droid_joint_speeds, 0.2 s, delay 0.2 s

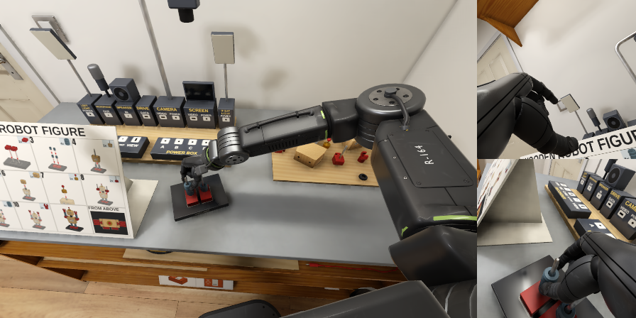R joints 92 29 -110 108 67 -30 64, 464 56 906, -24 34 -91, 81 59 1, 8, tips 13 24 105, 13 53 106, 6 37 57, -9 34 51, -18 34 46. L joints 141 112 -118 138 45 -38 55, 460 362 1176, 78 -19 -60, -62 -13 -77, 36, tips 13 -6 104, 13 -73 105, 5 -37 62, -8 -34 55, -18 -33 50. Torso joints 692. Base. Head -12 48. Camera 130 -15 1361, 65 -14 -74, -21 -98 0

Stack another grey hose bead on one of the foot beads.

[0.00, 0.00, 0.00, 0.00, 0.00, 0.00, 0.00, 0.87, 0.000, 0.000, 0.000, -0.004, 0.017, 0.000, 0.000, 0.000, 0.000, 0.000, 0.000, 0.000, 0.000, 0.000, 0.000, 0.00, 0.00, 0.00, 0.00, 0.00, 0.00, 0.00, 0.55, 0.000, 0.000, 0.000, 0.000, 0.000, 0.000, 0.000, 0.000, 0.000, 0.000, 0.000, 0.000, 0.000, 0.000, 0.000, 0.000, 0.000, 0.000, 0.00, 0.00, 0.00]
